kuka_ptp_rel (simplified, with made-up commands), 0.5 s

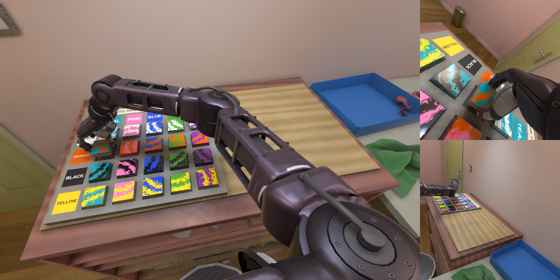R joints 77 14 -77 66 88 -60 -24, 585 60 939, 0 -1 -100, 35 94 0, 47, tips 13 9 104, 20 68 105, 6 68 105, -8 35 47, -18 35 43. Torso joints 659. Base. Head -31 50. Camera 118 -42 1376, 55 -34 -76, -52 -86 0

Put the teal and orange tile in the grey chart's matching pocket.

PTP_REL {A1 -1.63, A2 -0.11, A3 -0.28, A4 -0.60, A5 -0.88, A6 1.43, A7 -0.38}
GRIP(31.5)
